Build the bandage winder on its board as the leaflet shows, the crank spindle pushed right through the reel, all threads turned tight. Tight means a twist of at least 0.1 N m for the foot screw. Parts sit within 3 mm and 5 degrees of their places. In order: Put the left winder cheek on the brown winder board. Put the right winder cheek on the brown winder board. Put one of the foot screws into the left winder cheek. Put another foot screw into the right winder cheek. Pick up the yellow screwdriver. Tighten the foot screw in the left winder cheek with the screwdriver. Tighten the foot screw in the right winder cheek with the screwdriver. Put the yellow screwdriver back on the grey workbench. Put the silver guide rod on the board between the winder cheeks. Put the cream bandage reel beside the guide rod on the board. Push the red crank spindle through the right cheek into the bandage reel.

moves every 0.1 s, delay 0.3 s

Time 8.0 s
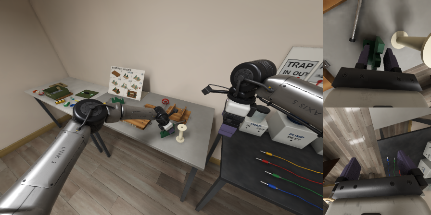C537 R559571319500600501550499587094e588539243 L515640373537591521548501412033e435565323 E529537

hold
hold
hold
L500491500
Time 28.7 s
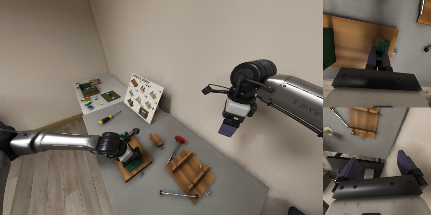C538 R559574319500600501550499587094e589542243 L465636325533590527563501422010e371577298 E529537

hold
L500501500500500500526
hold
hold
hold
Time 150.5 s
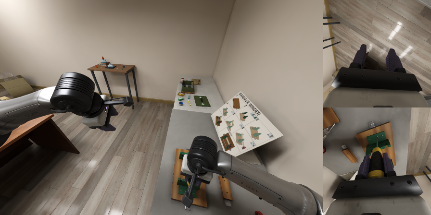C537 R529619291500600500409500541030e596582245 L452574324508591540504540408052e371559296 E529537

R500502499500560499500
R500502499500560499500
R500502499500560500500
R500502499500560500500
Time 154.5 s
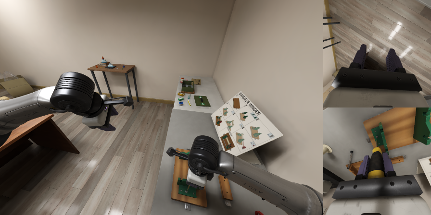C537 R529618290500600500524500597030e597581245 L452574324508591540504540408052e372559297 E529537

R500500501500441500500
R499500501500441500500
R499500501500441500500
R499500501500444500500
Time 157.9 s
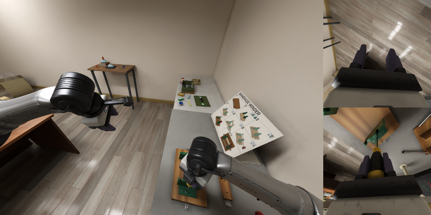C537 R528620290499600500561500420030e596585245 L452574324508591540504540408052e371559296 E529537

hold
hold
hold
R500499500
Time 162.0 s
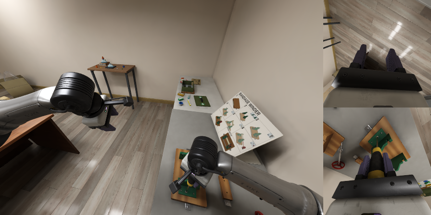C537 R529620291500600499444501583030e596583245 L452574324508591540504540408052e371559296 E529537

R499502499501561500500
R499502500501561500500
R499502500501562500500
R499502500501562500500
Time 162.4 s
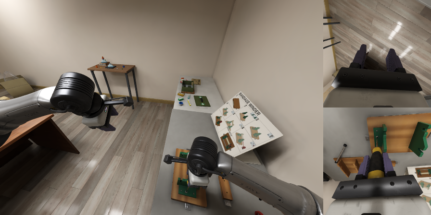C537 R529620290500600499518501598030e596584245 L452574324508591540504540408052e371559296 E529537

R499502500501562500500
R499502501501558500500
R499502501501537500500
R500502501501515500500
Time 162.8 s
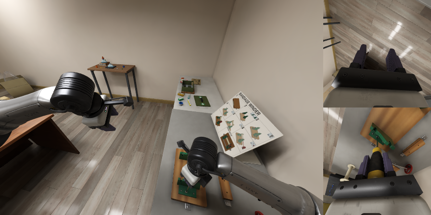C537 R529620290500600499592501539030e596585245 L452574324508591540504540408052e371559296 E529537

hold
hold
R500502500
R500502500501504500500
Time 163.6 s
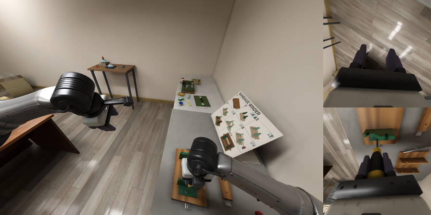C537 R529620290499600500598501482030e596586245 L452574324508591540504540408052e371559296 E529537

R500502500
hold
hold
hold
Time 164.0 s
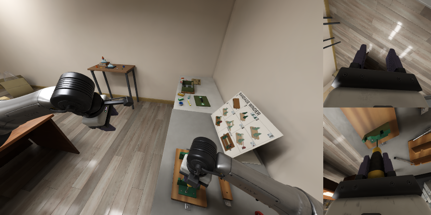C537 R529620290499600500588500453030e596587245 L452574324508591540504540408052e371559296 E529537

R500502500501504500500
R500502501501525500500
R499502501500544500500
R499502501500535499500
R500502501501515499500
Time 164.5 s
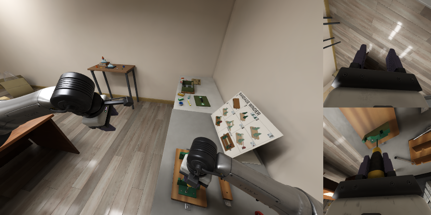C537 R529620290499600500585500448030e596587245 L452574324508591540504540408052e371559296 E529537

R500502500501504500500
hold
hold
R500502501
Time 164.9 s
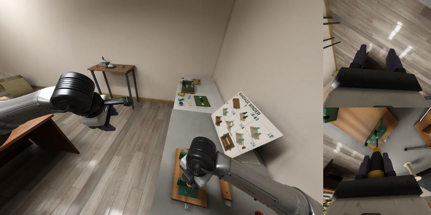C537 R528620290500600500560500420030e595588246 L452574324508591540504540408052e371559296 E529537

R500502501500505500500
R500502501501526500500e502487500
R500502501501544500500
R501502501501536500500e501492500
hold
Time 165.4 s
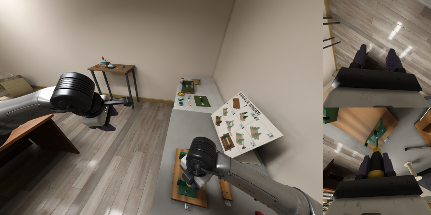C537 R528620291500600499558500419030e595588246 L452574324508591540504540408052e371559296 E529537

hold
hold
R500500500501499500500 L505501502499503498503
R500498500501495500500 L511503503497506495500
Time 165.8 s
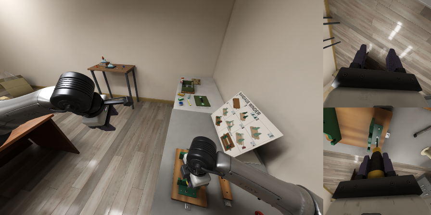C537 R528620291500600500521500402030e596583245 L452574324508591540504540408052e371559296 E529537

R500493501500493500500 L518506505494510491500
R500486501500494500500 L524507506492514487500
R500474500500498500500 L530508508491517483500
R500464500500502500500e500470500 L535509507490520480500
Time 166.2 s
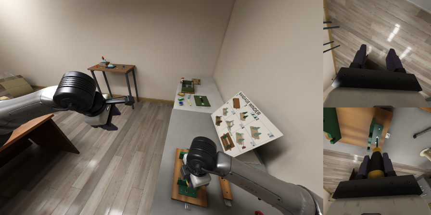C537 R528619291500600500526500403030e596583246 L456575325517592535499536407055e372559297 E529537

R500458501500505499500e499459500 L536510503489523478500
R499457503501504499500e497463500 L535509499489524476500
R495467505502494499500 L531509493490523474500
R492480508502483499500e491480504 L528508488490523473500
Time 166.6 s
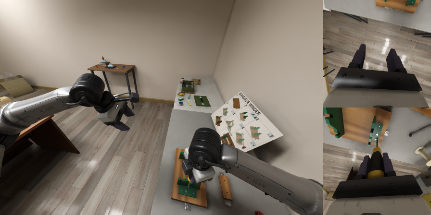C537 R528605291500600500524500403030e595572246 L470579327548587512480524405055e373563299 E529537

R489490511503474498500e489480505 L524508483491522472500
R488493514504469497500e487486507 L520507479492521470500
R487495515504466497500e487494508 L516507472493519469500
R486495514504465497500 L512507468493518469500
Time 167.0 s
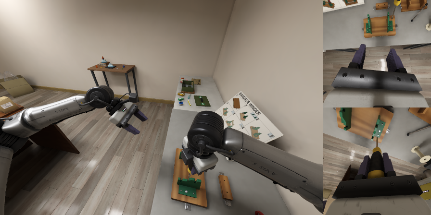C537 R526596293501600502539502408030e593564247 L481582324573566484461522411055e373568300 E529537

R487495512504465496500 L508506466494516471500
R488495511504465495500 L505505467494514473500
R488495510504465495500 L502504470495511476500
R488494509504465494500 L501503475496509480500
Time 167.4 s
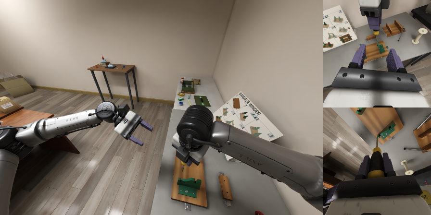C537 R520593300503599510582503442030e586560251 L487585311586523455449535421055e372580299 E529537

R488494507504465493500 L500502481497506486500
R489494505503465493500 L500501487498504491500
R489495503503465493500 L500501494499502495500
R490495502503465492500 L500501498500501498500
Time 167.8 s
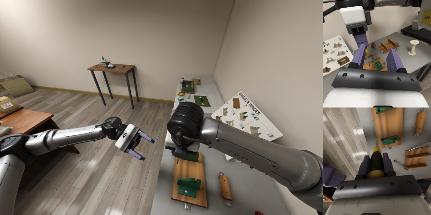C537 R515591304505598518599497489030e582558253 L488587300582496444451545425055e373587299 E529537

R490494501503465491500 L500500500
R490494499503466490500
R490494497503466490500
R491495496503466489500
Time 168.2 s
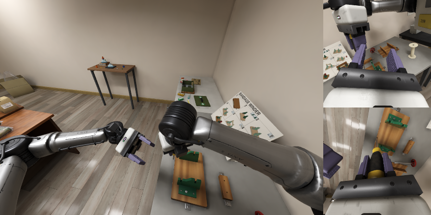C537 R511589305505597524591485539030e579556254 L488587298581491442452547426055e373589299 E529537

R492494495503467489500
R492494493502467488500
R492494491502467487500
R493494490502467487500
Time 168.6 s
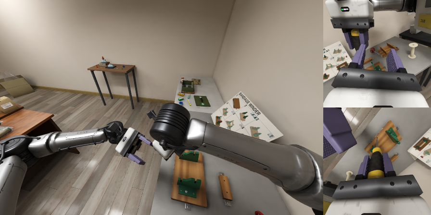C537 R507587303507595531564472572030e577554254 L488587298581492442452547426055e373589299 E529537

R493494488502467487500
R493494487502468486500
R494494485502468485500
R494495484502468484500
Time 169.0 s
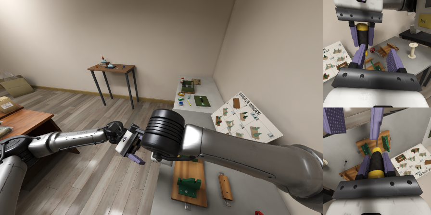C537 R504584299508593537518462591030e576551254 L488587298581492442452546426055e373589299 E529537

R495494483502469485500
R495495484501471485500
R496495486501475487500
R496496488501480489500
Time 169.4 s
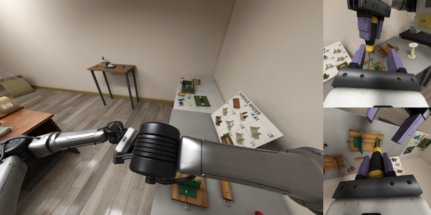C537 R501582292509589545461462584030e576545252 L488587298581492442452546426055e373589299 E529537

R497497491501486493500
R498498494501490495500
hold
hold
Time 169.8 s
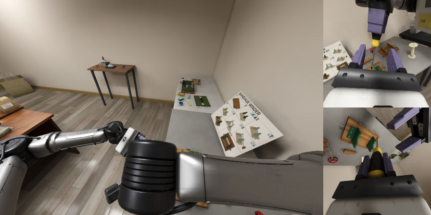C537 R499580287509587548434469568030e576543251 L488587298581492442452546426055e373589299 E529537

hold
R500500500500500500500 L508499494500501501500
L516498488e510499509
L521498484500501501500
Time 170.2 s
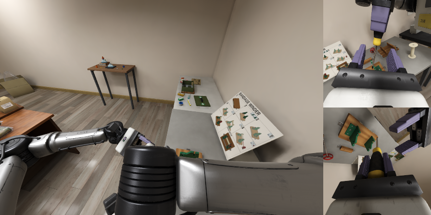C537 R499580286508586550429470564030e576542250 L488587298581492442452546426055e373589299 E529537

L521498484
L520498485
L517498487500500500460
L510499493500500500460
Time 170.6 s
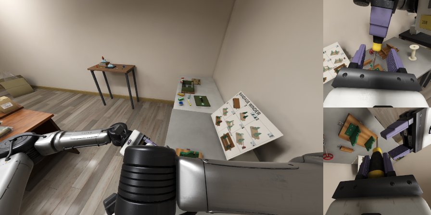C537 R499580286508586550429470563030e576542250 L494586293580493441450546426055e376588302 E529537

L503500497500500500460
hold
L499500500500500500460
L500500500500500500463
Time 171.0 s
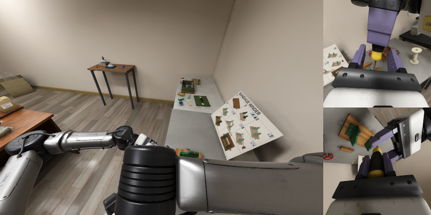C537 R499580286508586550429470564030e576542250 L500585289580493441450546426051e382590306 E529537

L500500500
hold
hold
hold
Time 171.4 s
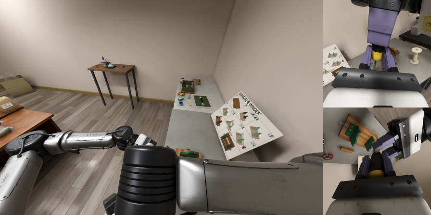C537 R499580286508587549429470563030e576542250 L500585289580493441450546426027e382590306 E529537

R500500501500500500522
hold
hold
hold
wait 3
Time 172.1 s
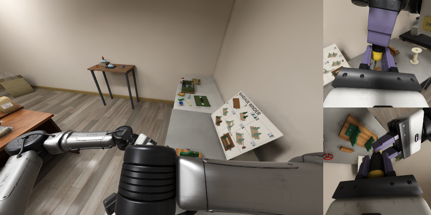C537 R499580286508587549429470563032e576542251 L500586289580493441450545426027e382590306 E529537

hold
R500494496
R499485491
R497475486
R496468481
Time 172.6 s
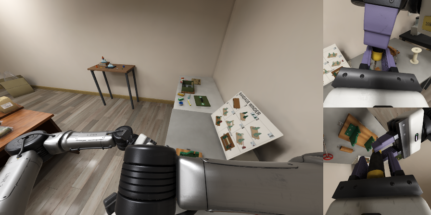C537 R499580286508587549429470563052e576542251 L500586289580493441450546426027e382590306 E529537

R497467482
R498472487
R499482494
R500492498
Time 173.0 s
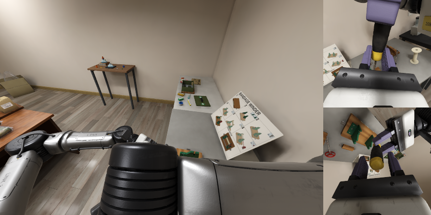C537 R498570281508586550429470563052e575536248 L500586289580493441450546426027e382590306 E529537

R500498500
hold
hold
B500500498
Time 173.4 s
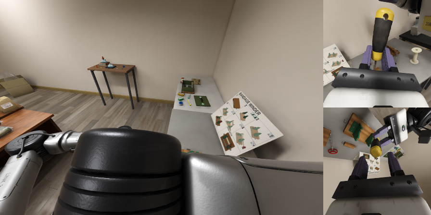C537 R498562277508587549429470563052e575531246 L500586289580493441450546426027e382590306 E529537

B500499492
B500499484
B500499475
B501498466
B501498457
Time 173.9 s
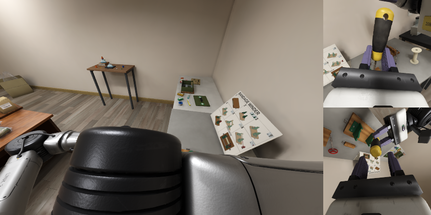C537 R499562277508587549429470564052e576531244 L501586289580493440449546427027e384590307 E529537

R501500500 B501497449
B501497442
B502497436
B502497431
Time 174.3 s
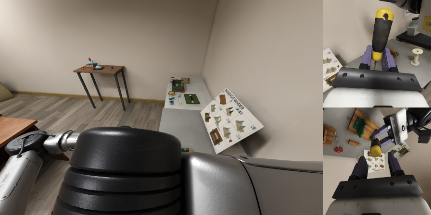C537 R499559279509587549431470566052e576528245 L502583291579493439448546428027e385587311 E529537

B502496426
B502495422
B503496418
B504496416
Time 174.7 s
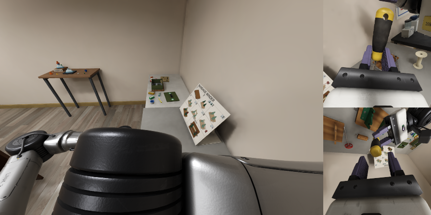C537 R499564278509587549430470565052e575534244 L501588290579493439448546428027e384593310 E529537

B504496415
B504496415
B504497415
B504497417
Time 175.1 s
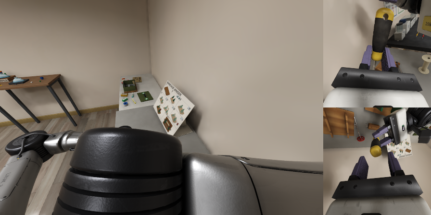C536 R499560278509587549430470565052e575529244 L502583290579493439448546428027e384588310 E529537

B504497419
B504498423
B504498427
B503498432
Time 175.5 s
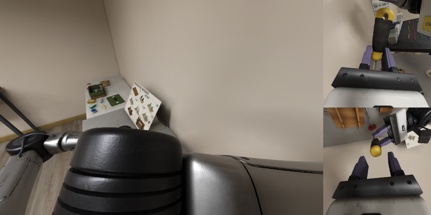C537 R502563277511587549433470568052e579532237 L505586289576493435445546430027e393591316 E529537

B503499438
B503500445
B503499453
B502499461
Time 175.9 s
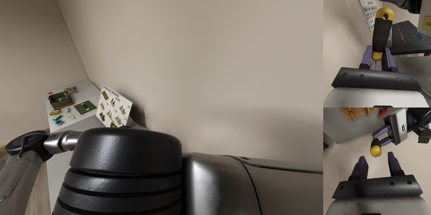C537 R503563279509587549430470565052e581532244 L506586291579493439448546428027e391591313 E529537

B501500469
B501500477
B501500486
hold
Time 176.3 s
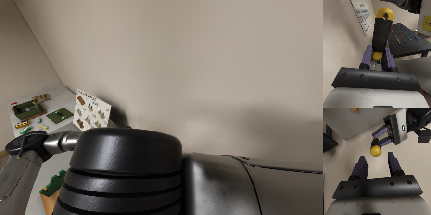C538 R501562278509587549430470565052e577531244 L503585290579493439449546427027e386590310 E529537

hold
hold
hold
hold
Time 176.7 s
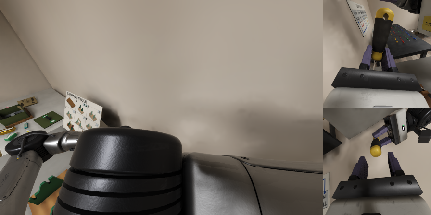C537 R499561274508587549429470564052e576531242 L502585286580493440449546427027e383590303 E529537

E503501
E520506
E550514
E584524
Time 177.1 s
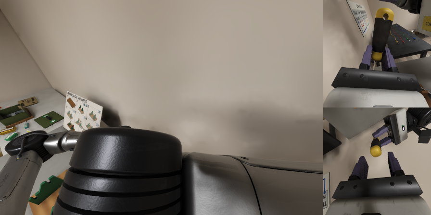C537 R497560279508587549429470564052e573529246 L499583290580493441450546427027e381588308 E529537

E613532
E629537
E628537
E611532
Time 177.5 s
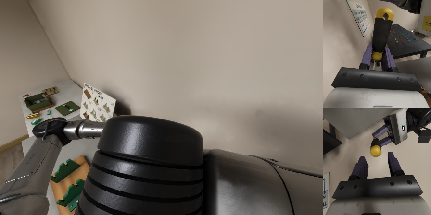C539 R502559279514587548436470571052e575528238 L506583290573493432442546433027e390587320 E541540

E578523
hold
hold
hold
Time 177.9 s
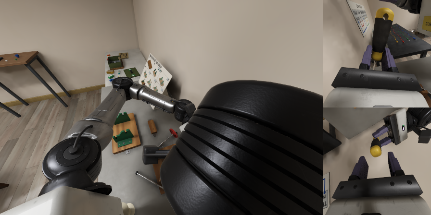C548 R527562267536587535480470593052e570531196 L536586275530493405416546470027e450590358 E571549

hold
hold
hold
hold
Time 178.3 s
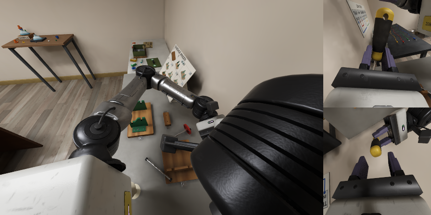C550 R537556267542587527499470595052e565525188 L547579273510493401412546488027e480584372 E577551

L497502504501500504500
L493504508502500509500
L488506513503499515500
L484507517504499520500
L480509522505499526500
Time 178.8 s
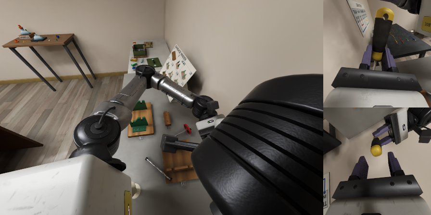C551 R537556267542587527500470596052e564525188 L546580274510494401410542488027e479583372 E577551

L477511525505499530500
L475512527506499531500
L475512527506499531500
L475512527506499532500
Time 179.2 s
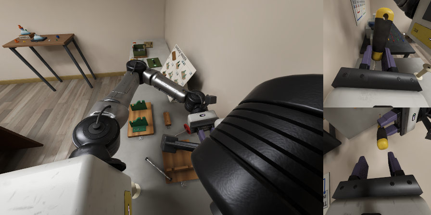C551 R537556267542587527500470595052e564525188 L539583281512504401401513488027e469578375 E577551

L475512527506499533500
L475512527506498532500
L475512528506497532500
L475511528507496532500
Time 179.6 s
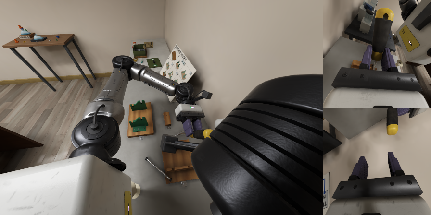C551 R537556267542587527500470595052e564525188 L527589294508519402408463485027e450572375 E577551

L476511529507495532500
L477511529507494531500
L477511530507493530500
L478511530508492530500e477496494
